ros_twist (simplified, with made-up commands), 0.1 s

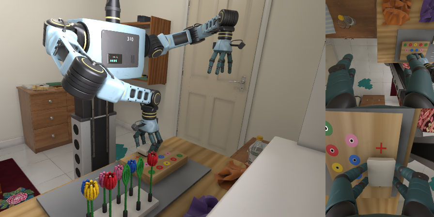R 291 9 72, 0 0 -100, -100 -4 0, 49, tips 19 -30 130, 19 36 131, -19 35 131, -19 -31 131. L 428 315 405, 0 0 -100, 0 -100 0, 112, tips 19 66 131, 19 -66 131, -19 -66 131, -19 66 131. Base. Camera 825 -554 465, -61 74 -27, 76 65 7

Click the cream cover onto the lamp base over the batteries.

right_twist: {linear: {x: -0.001, y: 0.000, z: -0.052}, angular: {x: 0.00, y: 0.00, z: 0.00}}
right_gripper: {position: 0.035}
right_thumb: {thumb_x: 0.000, thumb_y: -0.012, thumb_z: 0.010}
right_index: {index_x: 0.000, index_y: 0.000, index_z: 0.000}
right_middle: {middle_x: 0.000, middle_y: 0.000, middle_z: 0.000}
right_ring: {ring_x: 0.000, ring_y: 0.000, ring_z: 0.000}
left_twist: {linear: {x: 0.000, y: 0.000, z: 0.000}, angular: {x: 0.00, y: 0.00, z: 0.00}}
left_gripper: {position: 0.112}
left_thumb: {thumb_x: 0.000, thumb_y: 0.000, thumb_z: 0.000}
left_index: {index_x: 0.000, index_y: 0.000, index_z: 0.000}
left_middle: {middle_x: 0.000, middle_y: 0.000, middle_z: 0.000}
left_ring: {ring_x: 0.000, ring_y: 0.000, ring_z: 0.000}
cmd_vel: {linear: {x: 0.000, y: 0.000}, angular: {z: 0.00}}
